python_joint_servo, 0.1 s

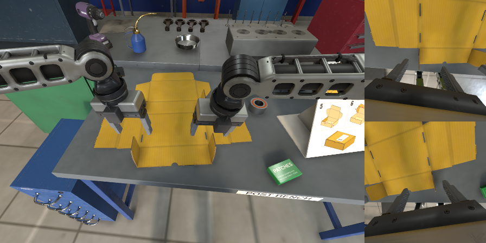R joints 86 36 -97 115 74 -75 80, 407 -78 121, 18 11 -98, 5 -99 -10, 85. L joints 86 45 -94 110 89 -78 57, 408 138 129, -1 -13 -99, -14 -98 13, 82. Torso joints 476. Base. Head 0 49. Camera 118 0 496, 66 0 -75, 0 -100 0
right.servo_j([1.510, 0.622, -1.692, 2.016, 1.297, -1.312, 1.391])
right.gripper.move(0.085)
left.servo_j([1.500, 0.784, -1.634, 1.927, 1.545, -1.368, 0.997])
left.gripper.move(0.082)
torso.move(0.476)
base.move(0.000, 0.000, 0.000)
head.move(0.001, 0.856)

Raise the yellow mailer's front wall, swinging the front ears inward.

right.servo_j([1.483, 0.608, -1.754, 2.130, 1.043, -1.320, 1.568])
right.gripper.move(0.110)
left.servo_j([1.494, 0.733, -1.638, 1.862, 1.538, -1.380, 0.821])
left.gripper.move(0.096)
